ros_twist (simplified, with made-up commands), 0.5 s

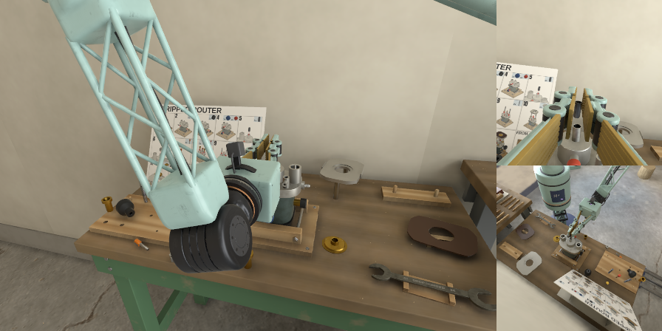R 660 -2 1016, 68 -73 0, -73 -68 -2, 10. Base. Camera 140 341 1276, 78 -43 -45, -50 -86 -6

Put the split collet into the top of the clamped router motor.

twist: {linear: {x: -0.002, y: -0.003, z: -0.008}, angular: {x: -0.01, y: 0.02, z: 0.01}}
gripper: {position: 0.000}
cmd_vel: {linear: {x: 0.000, y: 0.000}, angular: {z: 0.000}}
